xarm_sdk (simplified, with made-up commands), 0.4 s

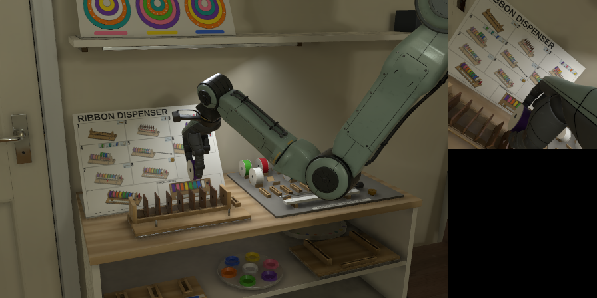R 678 136 132, 0 0 -100, 95 -33 0, 34, tips 20 19 149, 20 91 150, 8 54 75, -13 52 67. Base. Camera -320 851 542, 74 -61 -28, -64 -77 0
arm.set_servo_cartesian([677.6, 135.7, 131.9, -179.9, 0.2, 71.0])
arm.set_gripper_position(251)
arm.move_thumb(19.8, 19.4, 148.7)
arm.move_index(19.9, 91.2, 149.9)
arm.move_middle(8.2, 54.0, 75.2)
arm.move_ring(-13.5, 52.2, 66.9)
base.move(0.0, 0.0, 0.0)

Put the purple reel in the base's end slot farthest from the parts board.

arm.set_servo_cartesian([695.1, 232.9, 132.2, -179.9, -0.1, 71.1])
arm.set_gripper_position(139)
arm.move_thumb(20.5, 33.0, 146.4)
arm.move_index(21.4, 79.2, 148.2)
arm.move_middle(8.3, 53.2, 75.9)
arm.move_ring(-13.5, 52.3, 67.0)
